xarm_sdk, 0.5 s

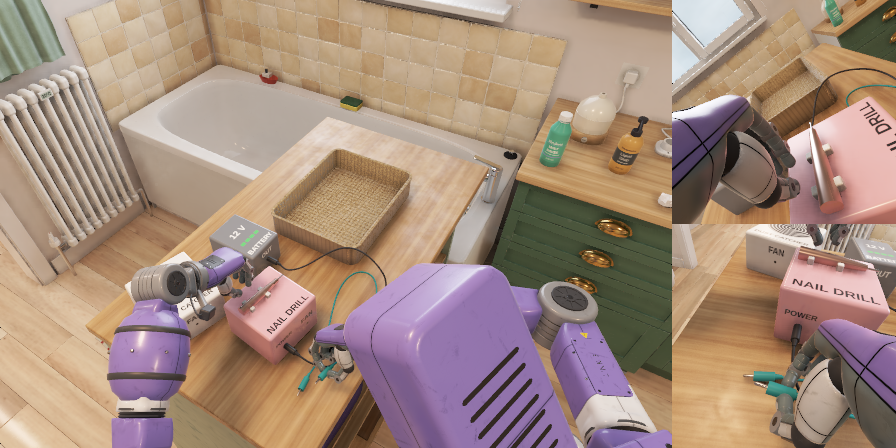R 476 93 44, -27 28 -92, 87 48 -11, 1, tips 17 35 106, 18 56 108, 7 45 62, -10 44 55. L 673 215 130, 17 -19 -97, -66 71 -26, 12, tips 15 -34 124, 21 -60 125, 4 -60 125, -12 -61 122. Base. Camera 47 189 886, 69 -20 -70, -29 -96 -2
right.set_servo_cartesian([476.2, 92.9, 43.9, -173.0, -22.0, 116.2])
right.set_gripper_position(7)
right.move_thumb(17.1, 35.0, 106.0)
right.move_index(18.5, 56.3, 107.7)
right.move_middle(6.6, 45.3, 61.9)
right.move_ring(-10.3, 43.7, 55.5)
left.set_servo_cartesian([673.4, 215.1, 130.3, -165.0, -0.2, -137.0])
left.set_gripper_position(102)
left.move_thumb(15.1, -33.6, 124.3)
left.move_index(21.4, -60.1, 125.0)
left.move_middle(4.1, -60.2, 125.5)
left.move_ring(-12.5, -61.2, 121.8)
base.move(0.0, 0.0, 0.0)

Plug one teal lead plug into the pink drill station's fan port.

right.set_servo_cartesian([490.7, 85.0, 67.8, -166.6, -21.4, 92.5])
right.set_gripper_position(0)
right.move_thumb(18.2, 44.0, 102.1)
right.move_index(20.5, 47.1, 103.0)
right.move_middle(6.6, 45.2, 61.7)
right.move_ring(-10.3, 43.5, 56.0)
left.set_servo_cartesian([673.6, 214.9, 130.1, -165.0, -0.2, -137.1])
left.set_gripper_position(107)
left.move_thumb(14.9, -33.4, 124.9)
left.move_middle(4.1, -60.2, 125.8)
